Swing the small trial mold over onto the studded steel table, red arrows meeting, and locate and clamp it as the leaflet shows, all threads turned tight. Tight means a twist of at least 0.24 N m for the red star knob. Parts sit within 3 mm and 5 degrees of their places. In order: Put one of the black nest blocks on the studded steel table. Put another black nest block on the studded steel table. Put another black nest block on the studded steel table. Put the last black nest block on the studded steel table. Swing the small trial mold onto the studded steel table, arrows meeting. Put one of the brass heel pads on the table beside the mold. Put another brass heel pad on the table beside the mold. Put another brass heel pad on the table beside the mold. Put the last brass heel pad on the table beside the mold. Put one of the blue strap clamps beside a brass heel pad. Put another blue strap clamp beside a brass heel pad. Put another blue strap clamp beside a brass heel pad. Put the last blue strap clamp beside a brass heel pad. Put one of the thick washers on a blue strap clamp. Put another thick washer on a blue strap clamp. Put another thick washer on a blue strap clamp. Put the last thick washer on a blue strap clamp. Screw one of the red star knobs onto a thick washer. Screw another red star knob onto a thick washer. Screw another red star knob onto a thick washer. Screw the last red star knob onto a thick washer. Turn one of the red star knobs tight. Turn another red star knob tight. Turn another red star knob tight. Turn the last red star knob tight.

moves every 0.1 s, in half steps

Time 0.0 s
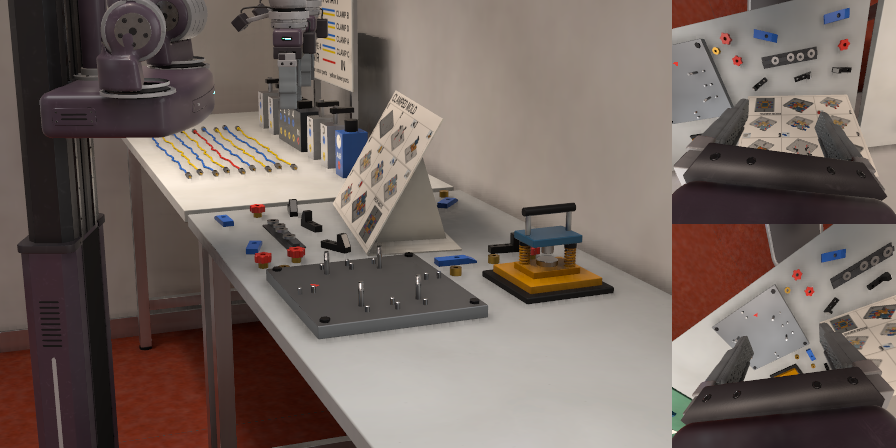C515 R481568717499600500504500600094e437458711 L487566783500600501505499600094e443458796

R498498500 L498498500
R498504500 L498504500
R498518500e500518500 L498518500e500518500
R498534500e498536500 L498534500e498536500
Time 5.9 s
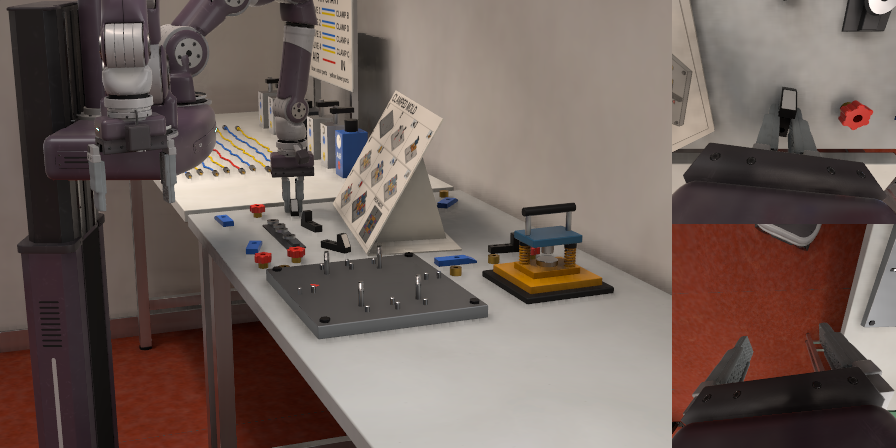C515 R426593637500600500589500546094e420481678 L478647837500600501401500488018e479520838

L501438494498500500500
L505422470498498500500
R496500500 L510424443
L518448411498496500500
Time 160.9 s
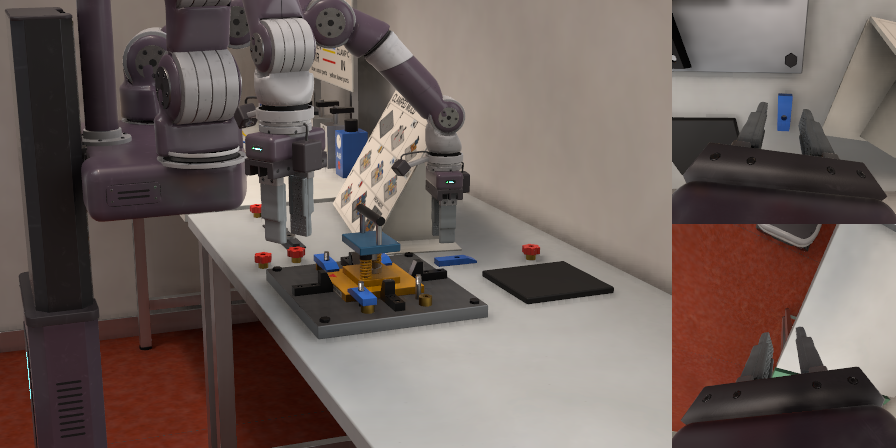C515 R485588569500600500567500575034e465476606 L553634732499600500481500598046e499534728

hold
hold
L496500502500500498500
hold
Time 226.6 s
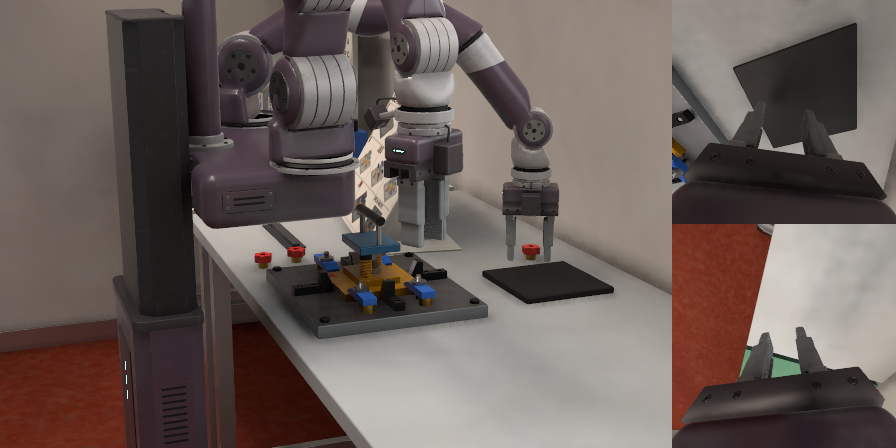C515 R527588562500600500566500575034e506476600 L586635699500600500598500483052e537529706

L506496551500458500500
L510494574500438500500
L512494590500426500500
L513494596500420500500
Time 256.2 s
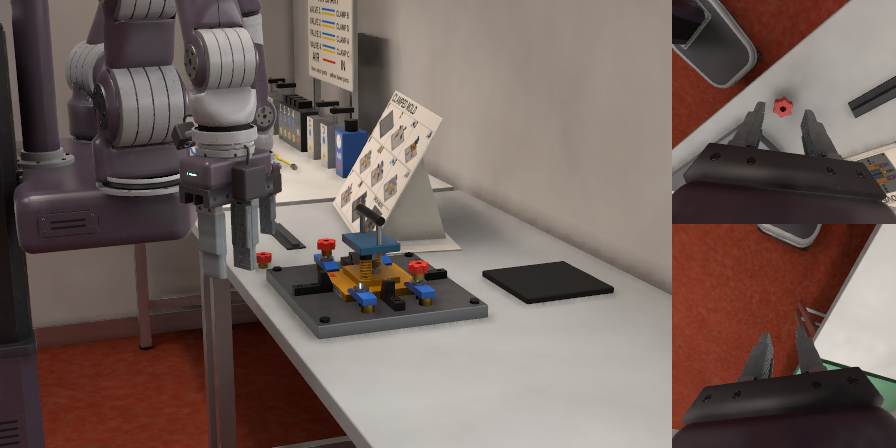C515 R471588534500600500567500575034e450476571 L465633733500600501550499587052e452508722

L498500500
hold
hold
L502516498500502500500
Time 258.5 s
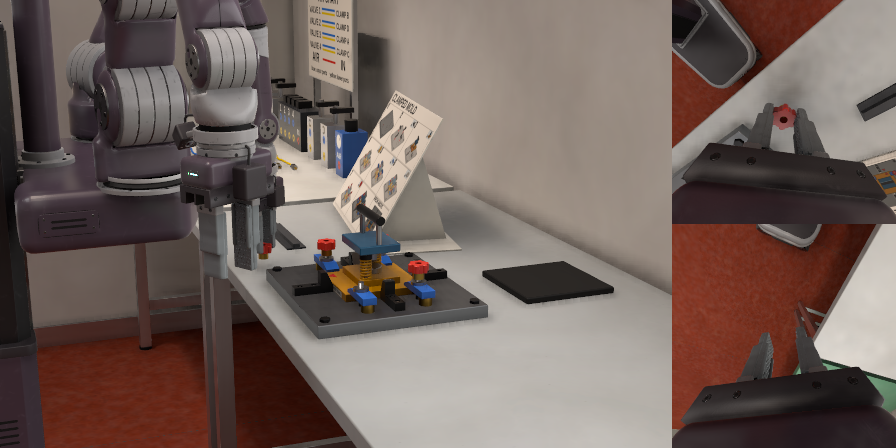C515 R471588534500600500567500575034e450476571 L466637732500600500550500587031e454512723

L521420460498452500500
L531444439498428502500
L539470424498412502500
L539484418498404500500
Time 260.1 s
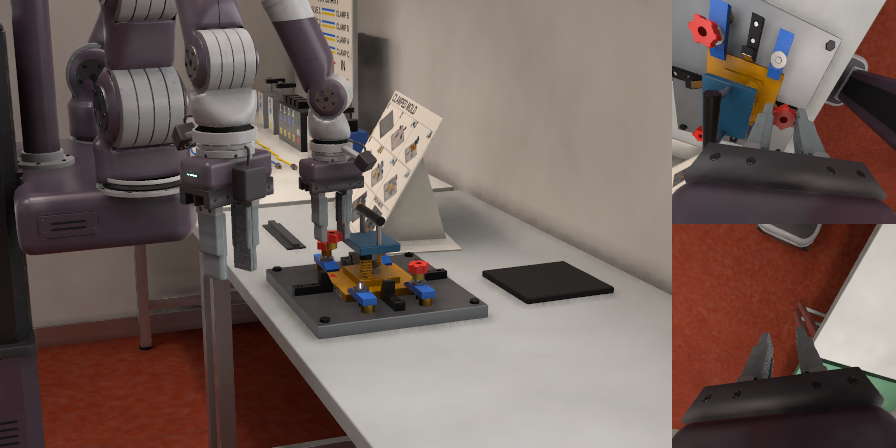C515 R471588533500600500567500575034e450477572 L501616668500600501416500446031e463501675

Re500498500 L561502442498412500500e523532470
L544524463498438500500
L524540481498464498500
L509530493
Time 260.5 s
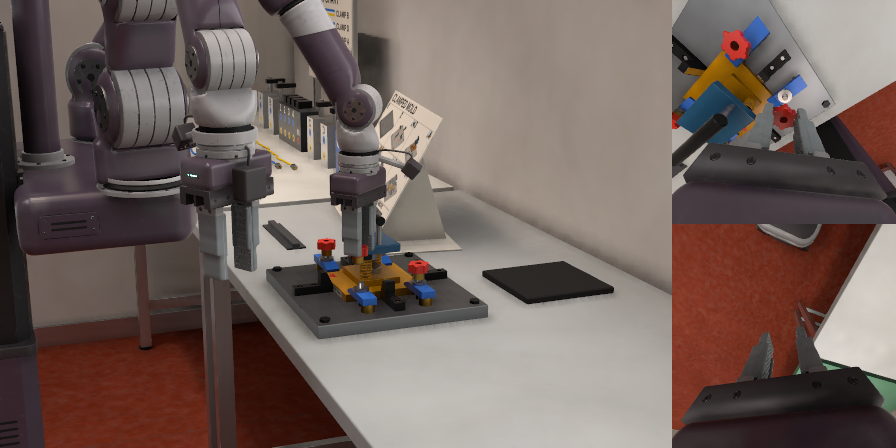C515 R471588533500600500567500575034e450476572 L510620659499600500449500414031e469509671

hold
hold
L496498502500498500500
hold
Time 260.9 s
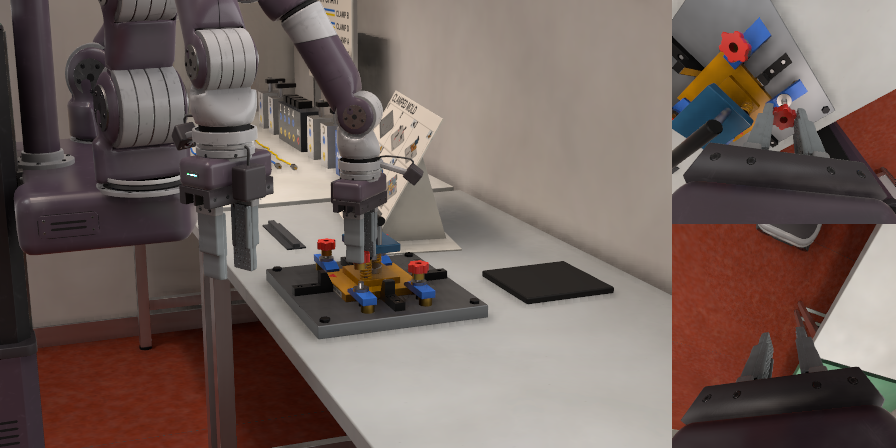C515 R471588533500600500567500575034e450476572 L511622659500600500451500413031e469510670

hold
L498500502
L500504502
L500508500
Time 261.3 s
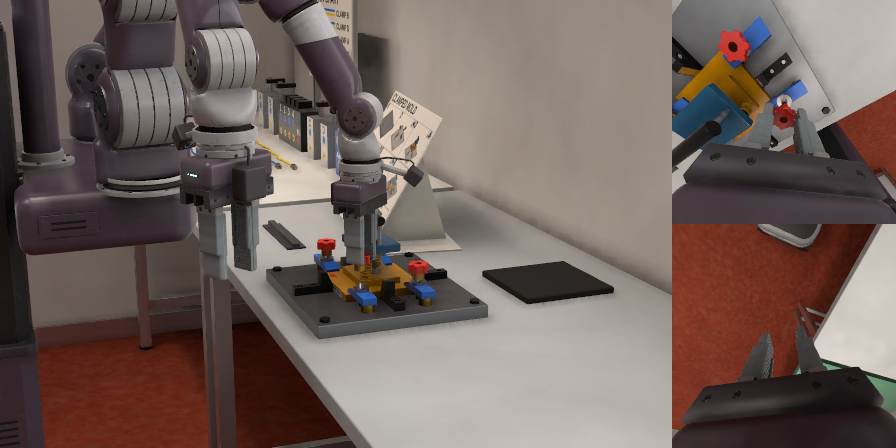C515 R471588533500600500567500575034e450476572 L511623659500600500451500413031e469510670

L500508500
L500508500
L498510500
L498510500
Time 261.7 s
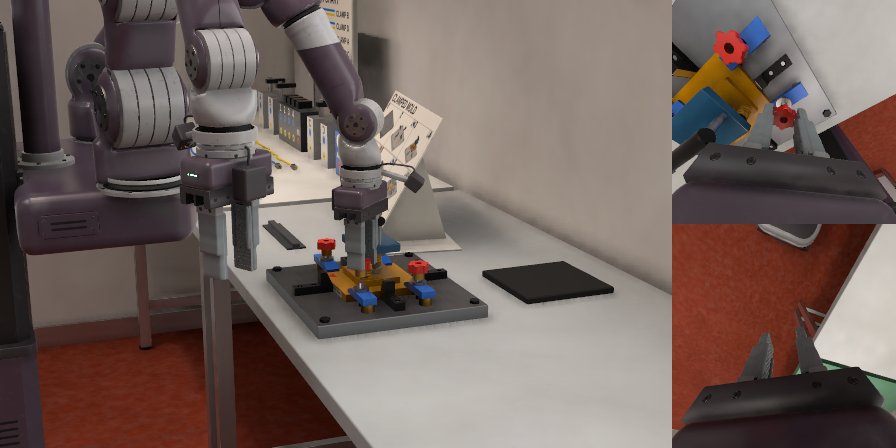C515 R471588533500600500567500575034e450476572 L511625659500600500451500413031e470512670

L500510500
L500508502
L498508502
L498508502
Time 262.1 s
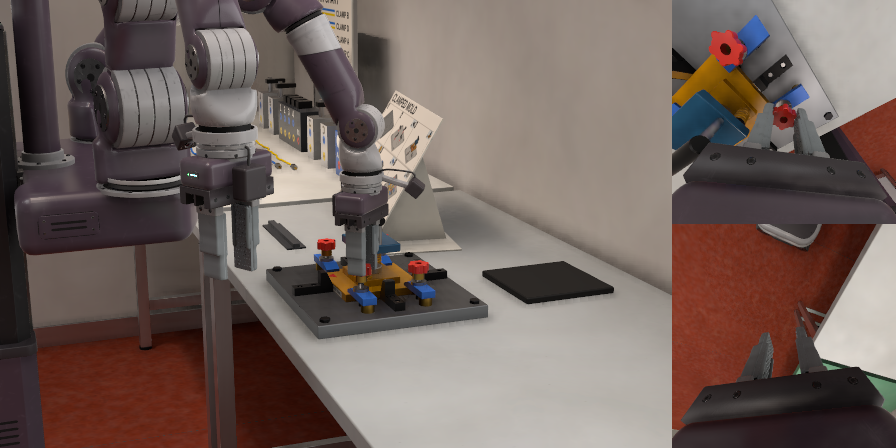C515 R471588533500600500567500575034e450476572 L511627659500600500451500413031e471514670

L498508502
L498506502
L498504502
L498504502
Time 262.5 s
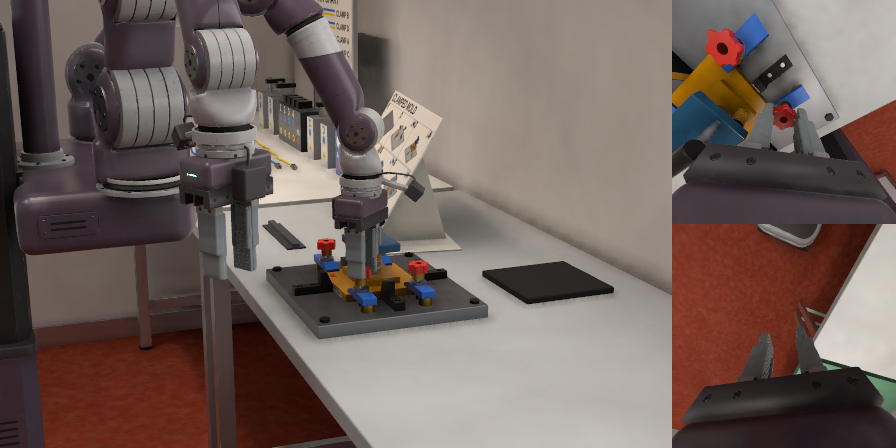C515 R471588533500600500567500575034e450476572 L511628659500600500451500413031e472515670

hold
L498498502
hold
hold
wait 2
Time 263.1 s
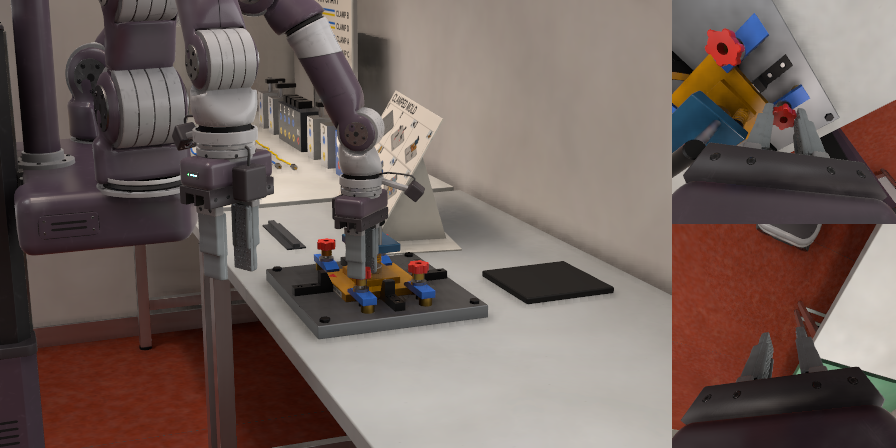C515 R471588533500600500567500575034e450476572 L511628659500600500451500413031e472515670

hold
L498498502500550498500
L498498502500600498500
L498498502500618498500
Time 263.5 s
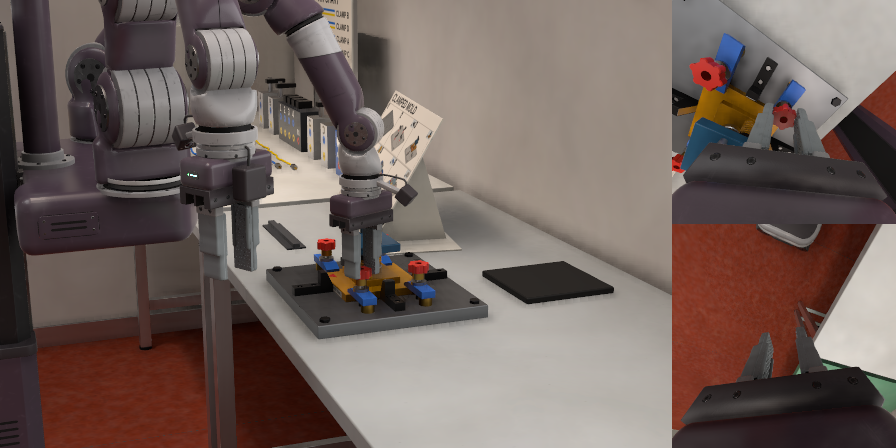C515 R471588533500600500567500575034e450476572 L511628658500600500417500444031e472515669

L498498502500620498500
L498498502500620498500
L500498502500622498500
L500498504500620498500
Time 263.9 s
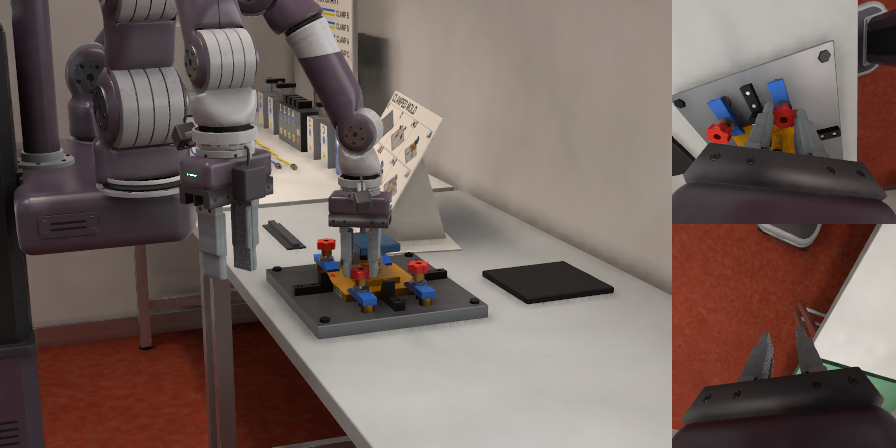C515 R471588533500600500567500575034e450476572 L510628658499600500404499528031e472515669

L500498504500620498500
L502498504500620498500
L502498502500620498500
L502498502498620498500
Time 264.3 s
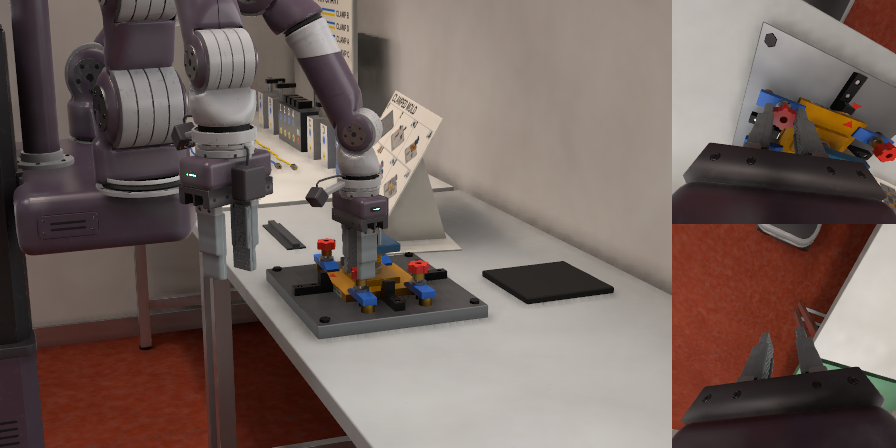C515 R471588533500600500567500575034e450476572 L510628659499600500461499592031e471515669

L504498502498620498500
L504498502498620498500
L504498502498620498500
L504498500498622498500
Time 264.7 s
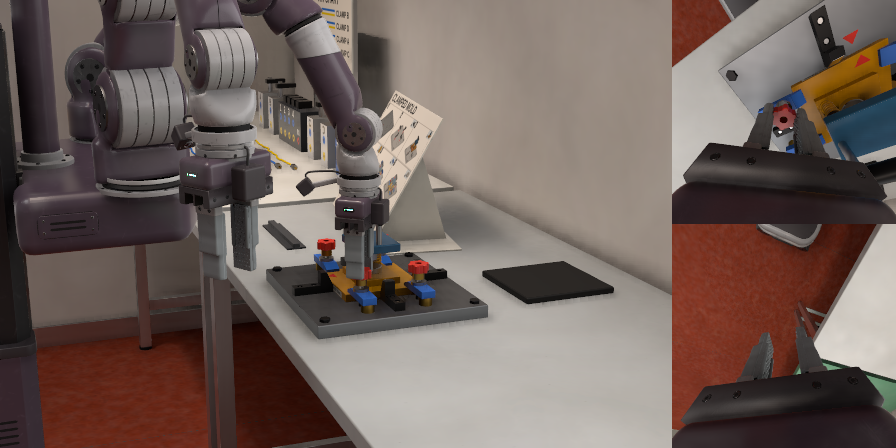C515 R471588533500600500567500575034e450476572 L510628659499600501547500588031e471515670

L504498500498622498500
L504498500498620498500
L504498498498618498500
L502498498498618498500
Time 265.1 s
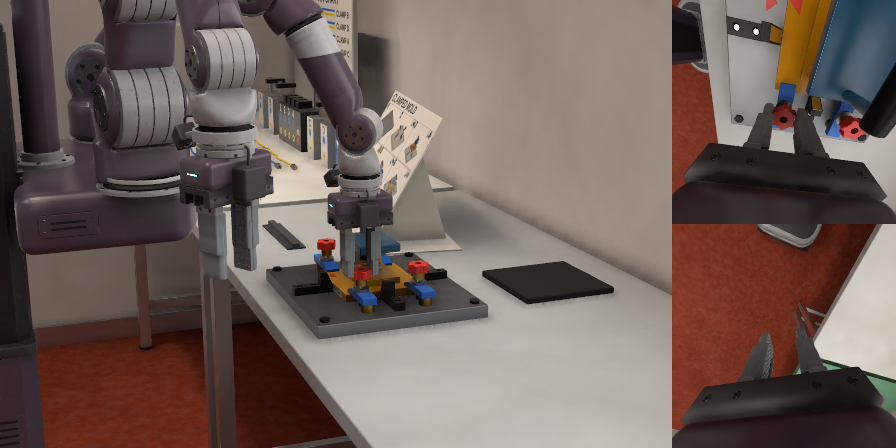C515 R471588533500600500567500575034e450476571 L510628659499600501595500530031e472515670

L502498498498620500500
L502498498498620500500
L502498498498620498500
L500498498498618498500
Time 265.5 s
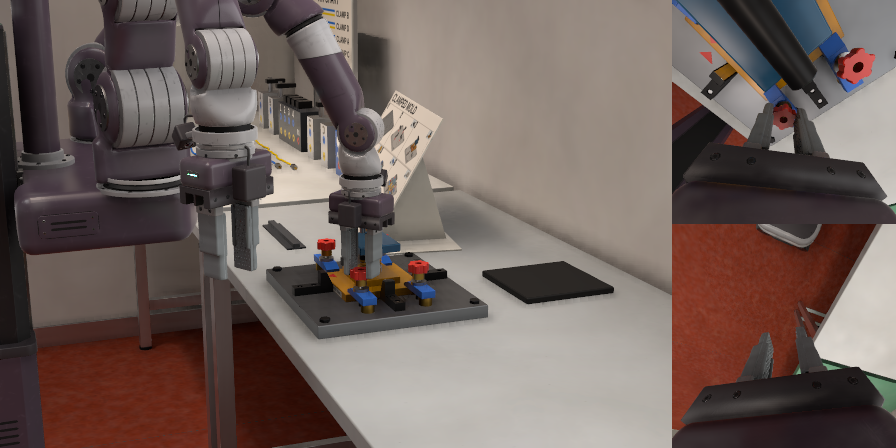C515 R471588533500600500567500575034e450476571 L511628659500600501577501436031e472515670

L500498498500620500500
L498498498500620500500
L498498498498612500511
L498498498498570500500
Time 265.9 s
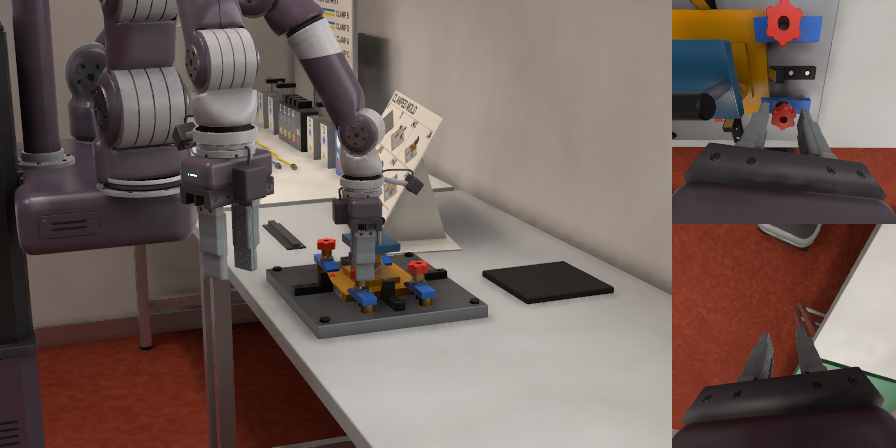C515 R471588533500600500567500575034e450476572 L511628659499600500506501400042e472515670

L498498500498526500500
hold
hold
hold
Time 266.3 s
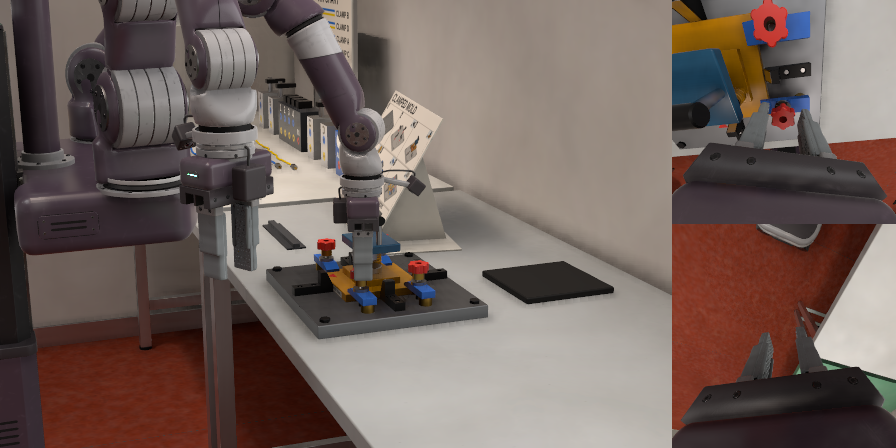C515 R471588533500600500567500575034e450476572 L511628659499600500501500400042e472515670

L498468502500496498500
R502500504500496500500 L493438505500488498500
R516504518500478500500 L478436514500460498500
R534510536500456500500 L463456522500430500503
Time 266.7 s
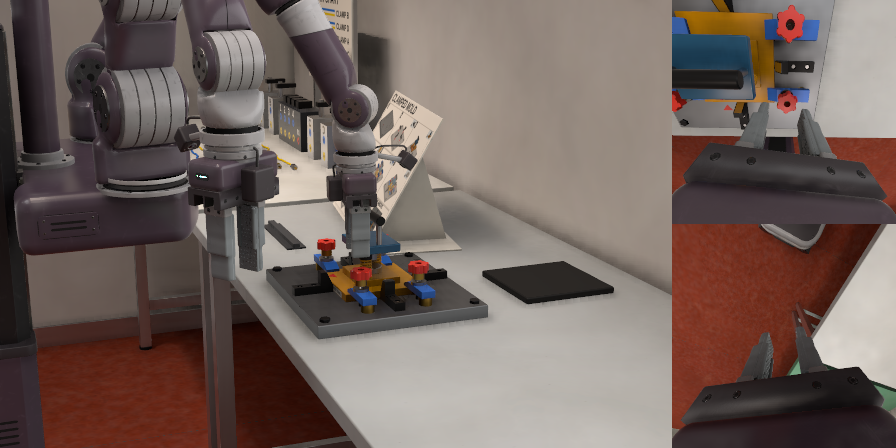C515 R473589536499600500558500581034e451477572 L508618660501600500521500402042e467508671

R552516558500434498500 L456474529500410502500
R562520573500420498510 L456488533500402502500
R563522584500412498500 L456494535500400502500
R560524589500410498500 L454494535500402502500
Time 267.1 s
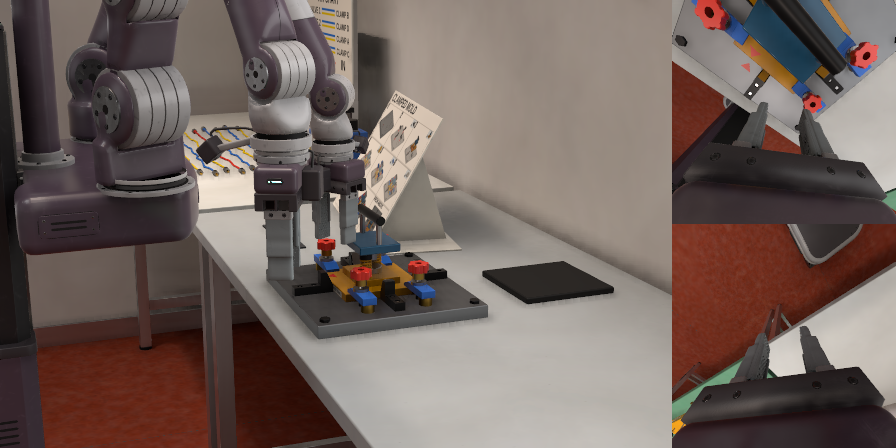C515 R485593549499600500511501599044e458477576 L501616666501600500575500433045e462501675

R552524596500408498500 L454494535500402502500
R545524600502406498500 L456494537500402502500
R539524601502406498500 L458494537500402502500
R535524605502408498500 L459494540500402502500
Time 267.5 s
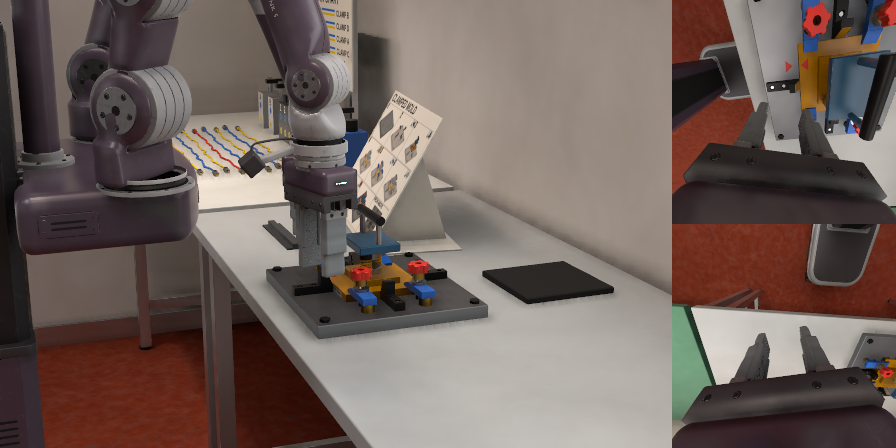C515 R495598569499600499446500584044e466479583 L492615674500600500600500500045e457497679

R528524608502408498500 L461494544502402502500
R524522607502408498500 L465494546502402502500
R518522609502408498500 L471494547500402502500
R516524608502408498500 L478494550500402500500
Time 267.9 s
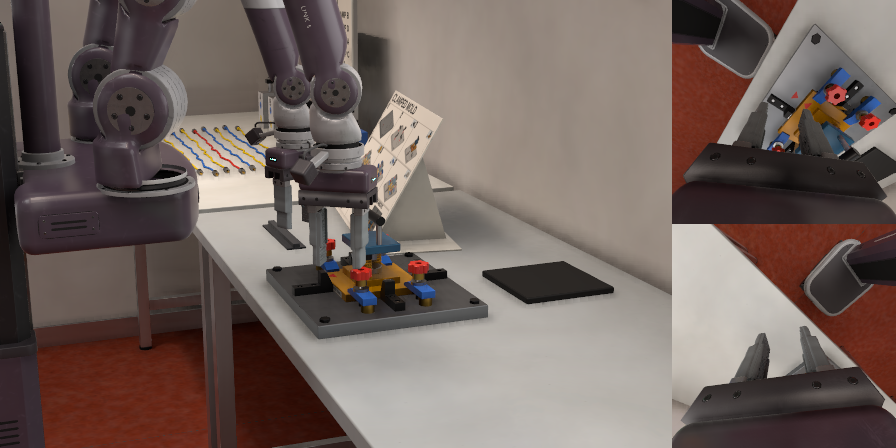C515 R500604591500600499405500532044e474482593 L485614683499600500574501567045e454494685

R514524608502408498500 L490494553500402500500
R512524610502408500500 L500496552500402502500
R510524610504406500500 L515496550500402502500
R510524610504406500500 L525494547502402500500
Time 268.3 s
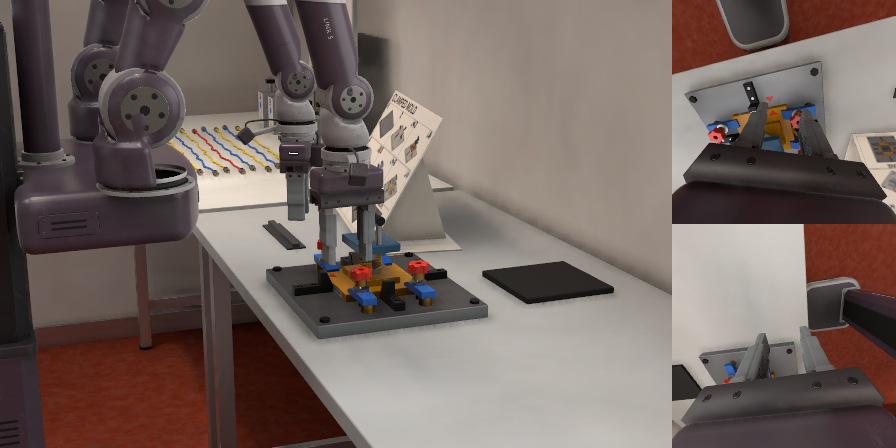C515 R503609613499600499406499465044e480487607 L485613695499600499510501599045e454494692

R510524610504406498500 L532494540502402500500
R510524608504408498500 L539494533500402500500
R512524608502408500500 L543494529500402500500
R514524606502410500500 L545494525500404500500
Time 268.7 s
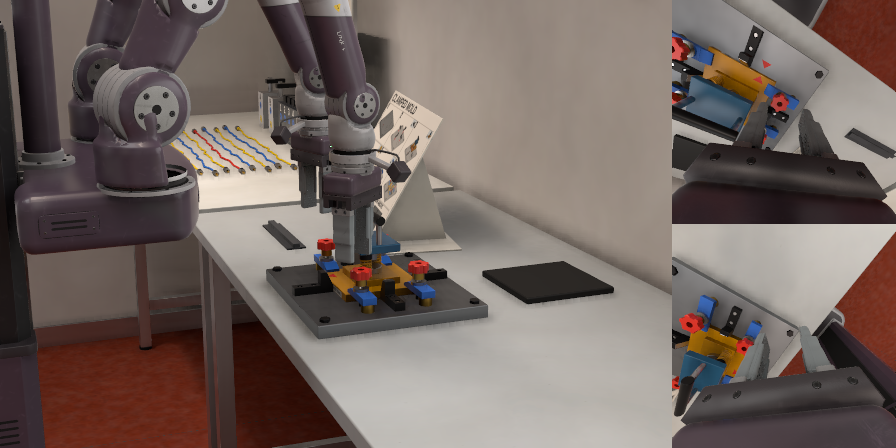C515 R507615639500600499458499409044e482494623 L495612703499600499433500575045e457496696

R517522603504412500500 L548496521500402500500
R518520593504418500500 L550498518500402500500
R518518576502432498500 L551500516500402500500
R514514558502450498500 L551504516500402498500
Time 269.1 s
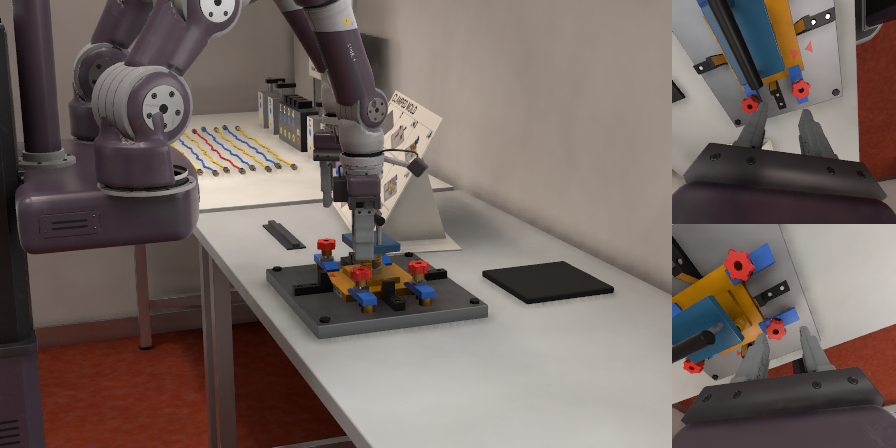C515 R510620657500600499510499401044e484502634 L506612707499600499401500511045e462500698

R507506531502472498500 L551508514502402498500
L549510512502404500500
R500498500502498500500 L547516509500406500500
L545522507500412498500
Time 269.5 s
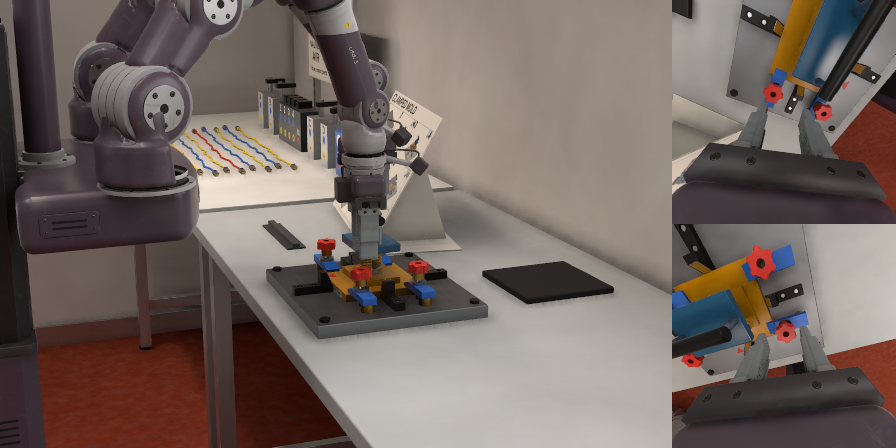C515 R511620660500600499519500402044e484503637 L515614710499600499413499451045e468507700

L538526506500430498500
L526528505500452498500
L512518501500474498500
R496498498 L502504500
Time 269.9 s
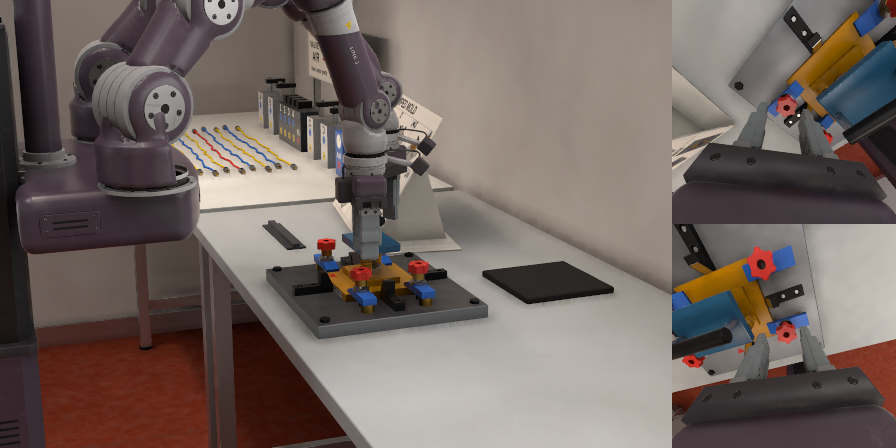C515 R511620660500600500519500402044e484503636 L522620711500600499439499421045e473514701

L498498498
hold
hold
hold
R500500500 L498498498
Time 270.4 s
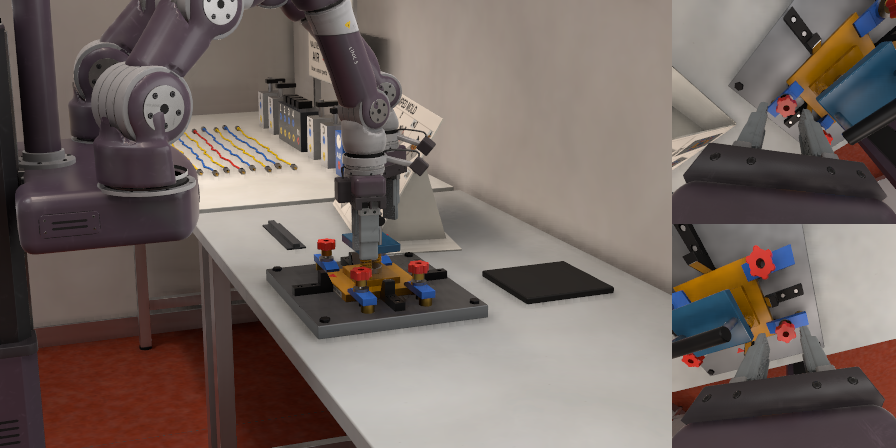C515 R511620660500600500519500402044e484503636 L522620711500600500438500421045e473514701

hold
R500498498
L498498498
hold
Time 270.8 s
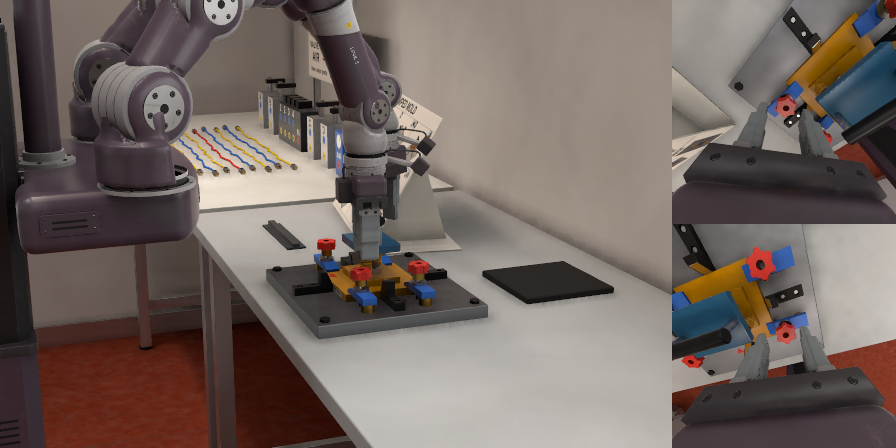C515 R511620660500600500519500402044e485504636 L522620711500600500438500421045e473514701

hold
R488520497 L494518495
R482538496500498498500 L493538493502500500500
R486540496 L494540495
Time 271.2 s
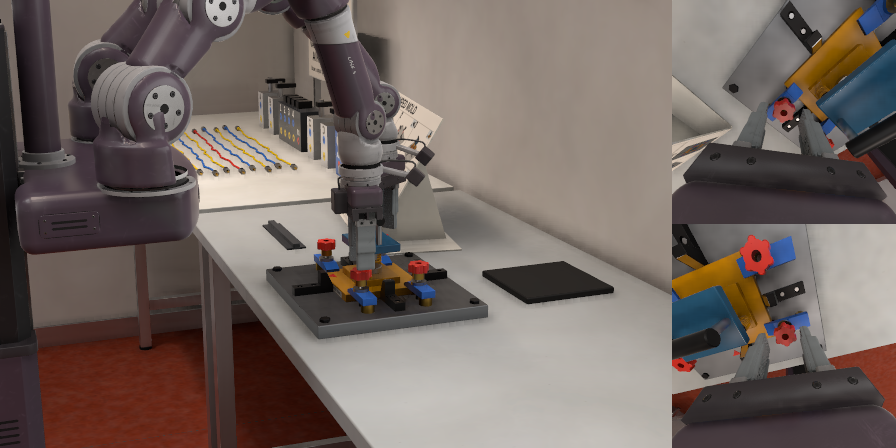C515 R509626659500600500520500402044e485506638 L521625710500600500438500421045e474516700

R494532497502498500500 L496528498
R498518498 L498514500
hold
L498498498
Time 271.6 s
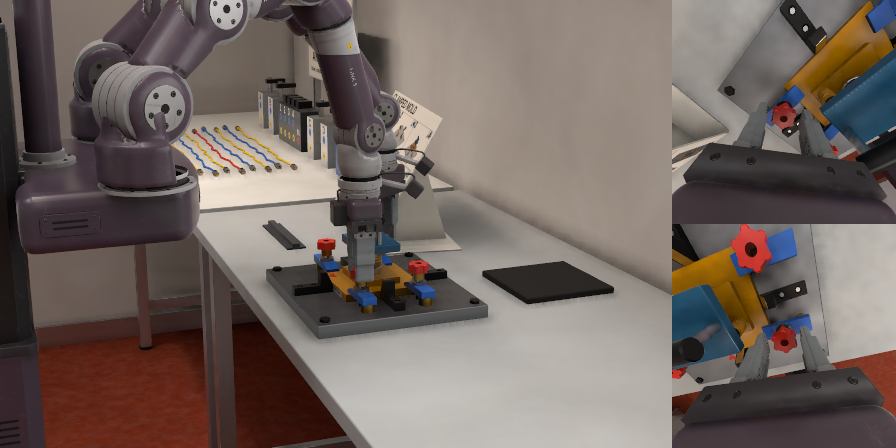C515 R509629659500600501520501402044e487509639 L521628710500600500438500421045e475519701

R498496500500500500460 L498496498500500500460
R498498500500500500460 L498498498500500500460
R498498500500500500464 L498498500500500500466
hold
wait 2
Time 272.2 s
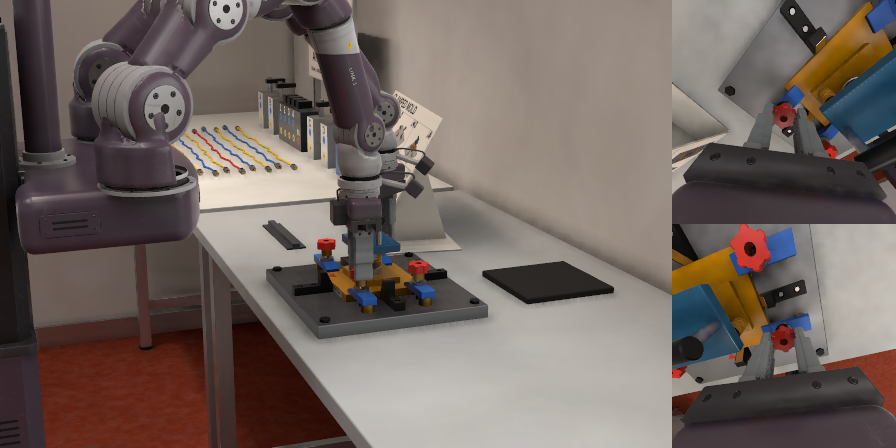C515 R509629659500600500520500402031e487509639 L521628710500600500438500421031e475519701

R498500500500546500500 L498498498500548500500
R498500500500594500500 L498498498500596500500
R498500500500614500500 L498498498500614500500
R498500500500614500500 L498498498500614498500
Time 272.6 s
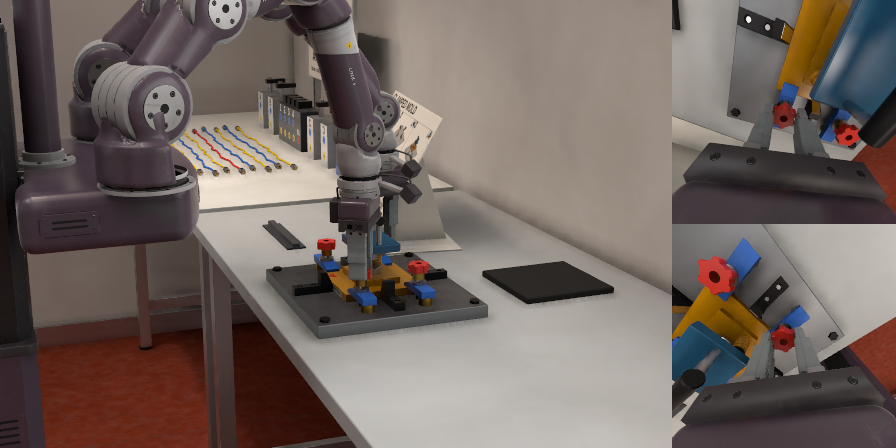C515 R509629659500600500466500406031e487509639 L521628710500600500406500466031e475519701

R498500500500614500500 L500498500500614498500
R498500500500614500500 L500498500500616498500
R498500500502614500500 L500498500500616498500
R498500500502614500500 L502498498500616498500
